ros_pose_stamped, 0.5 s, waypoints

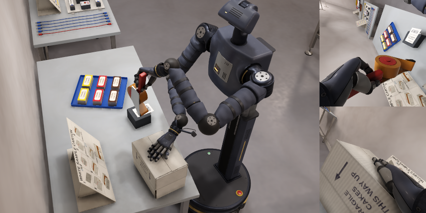R 496 97 135, 40 20 -89, 81 38 45, 30, tips 56 104 75, 26 144 97, 4 154 101, -18 145 97, -40 122 85. L 528 -97 496, 64 2 -77, 3 100 5, 14, tips 21 -31 124, 16 -62 125, 4 -58 124, -13 -46 114, -24 -39 100. Base. Camera 1052 1057 1648, -34 -62 -71, -89 46 2
right_pose: {position: {x: 0.4960, y: 0.0965, z: 0.1352}, orientation: {x: 0.521, y: 0.822, z: 0.197, w: 0.119}}
right_gripper: {position: 0.0305}
right_thumb: {thumb_x: 0.0560, thumb_y: 0.1035, thumb_z: 0.0750}
right_index: {index_x: 0.0264, index_y: 0.1440, index_z: 0.0965}
right_middle: {middle_x: 0.0039, middle_y: 0.1541, middle_z: 0.1012}
right_ring: {ring_x: -0.0181, ring_y: 0.1452, ring_z: 0.0966}
right_little: {little_x: -0.0402, little_y: 0.1224, little_z: 0.0852}
left_pose: {position: {x: 0.5282, y: -0.0969, z: 0.4962}, orientation: {x: 0.022, y: 0.941, z: 0.018, w: 0.338}}
left_gripper: {position: 0.0140}
left_thumb: {thumb_x: 0.0205, thumb_y: -0.0308, thumb_z: 0.1240}
left_index: {index_x: 0.0157, index_y: -0.0616, index_z: 0.1252}
left_middle: {middle_x: 0.0043, middle_y: -0.0582, middle_z: 0.1236}
left_ring: {ring_x: -0.0134, ring_y: -0.0457, ring_z: 0.1136}
left_little: {little_x: -0.0237, little_y: -0.0387, little_z: 0.1003}
base: {forward: 0.0000, left: 0.0000, turn_left: 0.000}

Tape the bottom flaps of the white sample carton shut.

right_pose: {position: {x: 0.4951, y: 0.0927, z: 0.1207}, orientation: {x: 0.524, y: 0.826, z: 0.175, w: 0.111}}
right_gripper: {position: 0.0266}
right_thumb: {thumb_x: 0.0593, thumb_y: 0.1016, thumb_z: 0.0759}
right_index: {index_x: 0.0265, index_y: 0.1384, index_z: 0.1009}
right_middle: {middle_x: 0.0041, middle_y: 0.1479, middle_z: 0.1080}
right_ring: {ring_x: -0.0171, ring_y: 0.1402, ring_z: 0.1022}
right_little: {little_x: -0.0401, little_y: 0.1207, little_z: 0.0874}
left_pose: {position: {x: 0.5295, y: -0.0931, z: 0.4522}, orientation: {x: 0.066, y: 0.935, z: 0.032, w: 0.347}}
left_gripper: {position: 0.0004}
left_thumb: {thumb_x: 0.0158, thumb_y: -0.0655, thumb_z: 0.1081}
left_index: {index_x: 0.0199, index_y: -0.0377, index_z: 0.1152}
left_middle: {middle_x: 0.0046, middle_y: -0.0521, middle_z: 0.1214}
left_ring: {ring_x: -0.0109, ring_y: -0.0397, ring_z: 0.1090}
left_little: {little_x: -0.0178, little_y: -0.0324, little_z: 0.0942}
base: {forward: -0.0001, left: 0.0000, turn_left: 0.000}
